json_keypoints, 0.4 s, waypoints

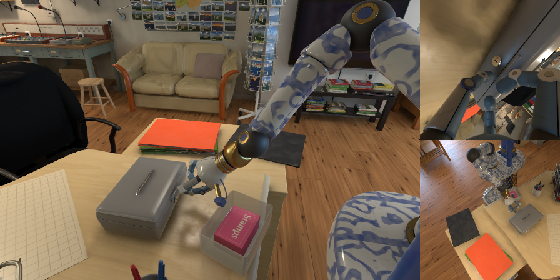R 212 550 54, -1 70 -72, -1 72 70, 9, tips 0 0 147, 17 9 108, -17 9 108. Camera -276 375 524, 84 18 -51, 21 -98 0
{"arm": {"points": [213.1, 466.6, 139.8, 212.3, 539.9, 43.7, 212.0, 561.0, 64.3], "thumb": [0.0, 0.1, 146.7], "index": [16.7, 9.3, 108.3], "middle": [-16.5, 9.5, 108.1]}}

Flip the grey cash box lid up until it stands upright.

{"arm": {"points": [213.0, 483.6, 126.8, 212.3, 557.0, 30.8, 212.0, 578.1, 51.4], "index": [16.1, 9.8, 108.3], "middle": [-16.5, 9.5, 108.0]}}
